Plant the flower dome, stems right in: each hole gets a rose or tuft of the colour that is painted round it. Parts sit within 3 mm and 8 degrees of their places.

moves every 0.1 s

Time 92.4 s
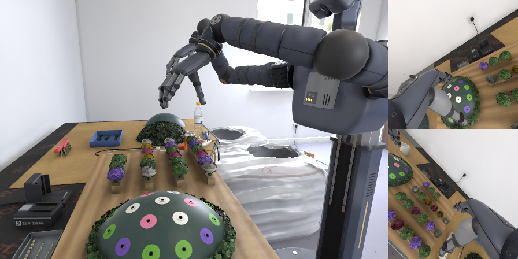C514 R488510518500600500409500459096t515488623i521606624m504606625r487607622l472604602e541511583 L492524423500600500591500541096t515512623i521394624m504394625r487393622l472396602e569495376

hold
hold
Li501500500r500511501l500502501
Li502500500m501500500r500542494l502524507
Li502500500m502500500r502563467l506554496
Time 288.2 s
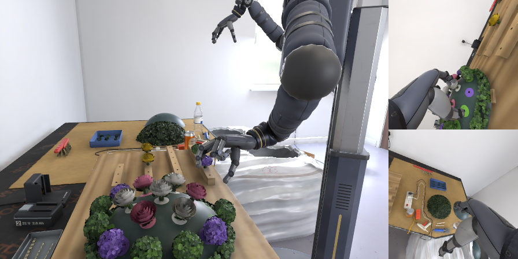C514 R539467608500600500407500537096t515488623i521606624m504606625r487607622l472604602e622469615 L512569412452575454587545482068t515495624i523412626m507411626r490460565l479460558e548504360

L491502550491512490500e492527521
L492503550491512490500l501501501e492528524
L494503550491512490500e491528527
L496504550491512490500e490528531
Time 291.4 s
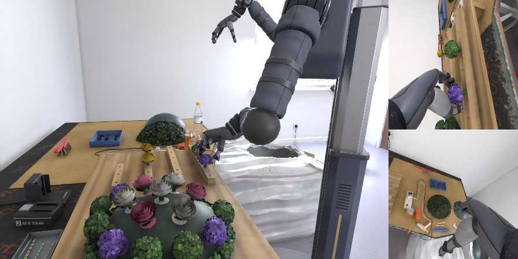C514 R539467608500600500407500537096t515488623i521606624m504606625r487607622l472604602e622468615 L511584472458574447578500438042t515483624i524426625m507426625r490460563l479461557e541536402

L498482498i499505499r500500497
L496480495499501500500r500500497l500500498
L491483486496504500500
L485487476493506502500r500499497l500500498
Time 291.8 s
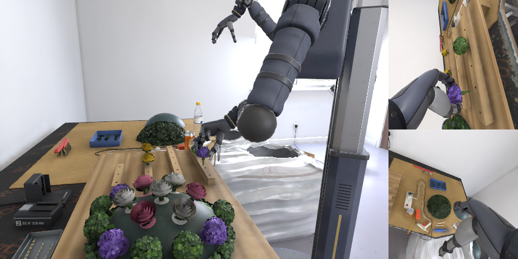C514 R539467608500600500407500537096t515488623i521606624m504606625r487607622l472604602e622469615 L507576468456572446576498435039t515482624i523428625m506427625r490460560l479461554e537534399

L484492471490509503500
L487495470488511503500
L490496469487511503500t500489498i500506500m500508498r500499498l500499499e490477473
L492496468487511503500
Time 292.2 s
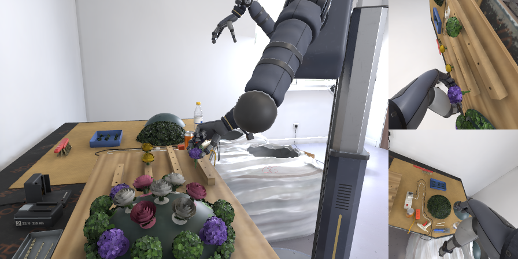C514 R539467608500600500407500537096t515488623i521606624m504606625r487607622l472604602e622469615 L501573454443559443565489425037t515481624i523429625m506428625r490459557l479460552e533525387

L494497467487512503500
L497498466487512503500t500489498r499499499l500499499
L500498465488511503500
L502499465488511504500
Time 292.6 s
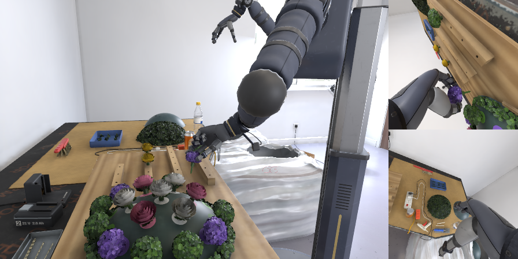C514 R539467608500600500407500537096t515488623i521606624m504606625r487607622l472604602e622468615 L500571439431545444551476418036t515481624i524430626m506429625r490458556l478459551e533513374

L504500466487511504500
L506501466487511503500
L508502466488511503500
L509502466488511503500
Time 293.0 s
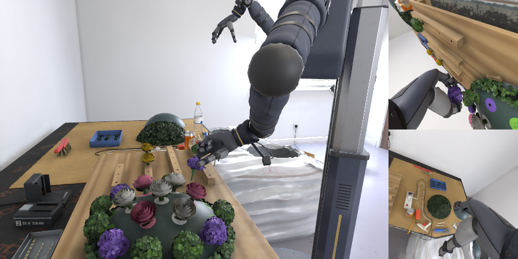C514 R539467608500600500407500537096t515488623i521606624m504606625r487607622l472604602e622468615 L502571424419531450538462416036t515480624i524430626m506429625r490458556l478459551e535502365

L510504468491509502500
L508505473494505501500
L504506481497502501500
L500506490
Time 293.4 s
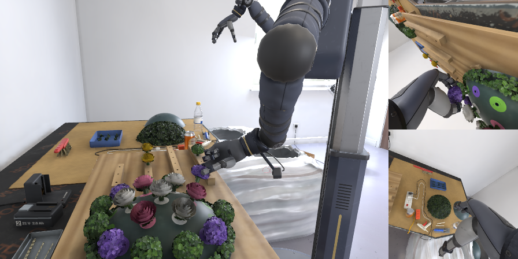C514 R539467608500600500407500537096t515488623i521606624m504606625r487607622l472604602e622468615 L505573414415525454533457416036t515480624i524430625m506429625r490458556l478459551e538495360

hold
hold
L500500500
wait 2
L499502498
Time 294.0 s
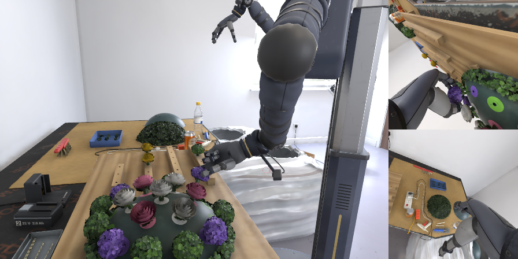C514 R539467608500600500407500537096t515488623i521606624m504606625r487607622l472604602e622468615 L505574413415525453533457416036t515480624i524430625m506429625r490458556l478459551e538495360

L498504495
L497505494t499490498r500499500
L497506495
L497507495
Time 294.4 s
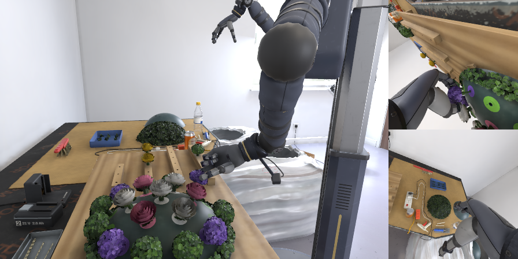C514 R539467608500600500407500537096t515488623i521606624m504606625r487607622l472604602e622468615 L503576411415525453533457416036t514480624i524430625m506429625r490457556l478459551e538495359

L496508495e496501502
L496508494
L497507494
L498506496
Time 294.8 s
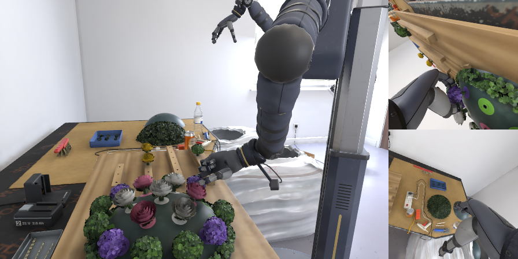C514 R539467608500600500407500537096t515488623i521606624m504606625r487607622l472604602e622469615 L502579409415525453533457416035t514480624i524430625m506429625r490457556l478459551e537495360

L499504497
hold
hold
hold
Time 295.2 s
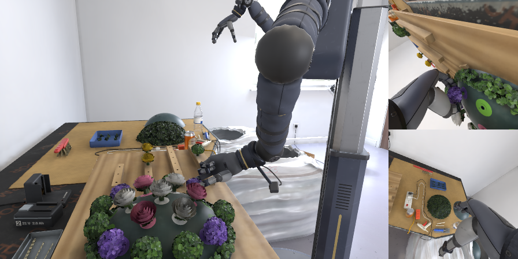C514 R539467608500600500407500537096t515488623i521606624m504606625r487607622l472604602e622469615 L502580408415525453533457416035t514480624i524430625m506429625r490457556l478459551e537495360

L500500500t500495499i500502499m500503499
Lt500499500i500499500m500501500
L501499501t500501500i500498500m500498500
L501498502t500502500i500497500m500497500
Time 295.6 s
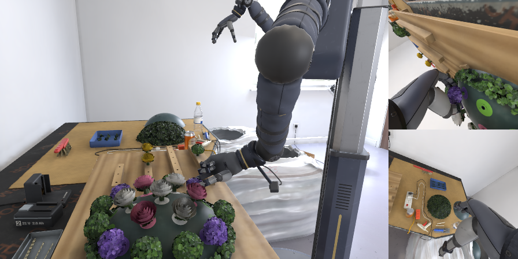C514 R539467608500600500407500537096t515488623i521606624m504606625r487607622l472604602e622469615 L502580409415525453533457416039t514482624i524428625m506427625r490457556l478459551e537495360

L502494504t500503500i500496500m500496500
L504490507t500508500i500491500m500492500r500501502l500501502
L503487512t501514500i500485500m500486500r500502504l500501504
L498487518501500500500t501510500r500501503l500501503
